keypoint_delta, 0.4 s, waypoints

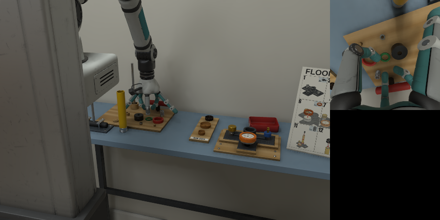R -80 550 1314, 0 100 0, 0 0 100, 41, tips 0 -29 133, 113 -36 129, 17 23 132, -17 23 133, -113 -37 129. Base. Camera 1356, -1 38 92, 100 2 0

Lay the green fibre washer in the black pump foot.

R500535501501501495501501504t500500500i500500500m500500500r500500500l500500500 B500500500
